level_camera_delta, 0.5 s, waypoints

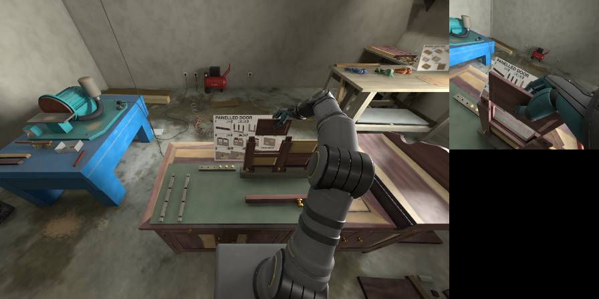R 221 421 572, -45 89 -5, -7 2 100, 11, tips 13 29 104, 19 53 103, 3 52 102. Base. Head 0 45. Camera 806, 0 71 71, 100 0 0

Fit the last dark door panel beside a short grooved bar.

R500533500500500500489t501514495i499493498m500494497 B500500500
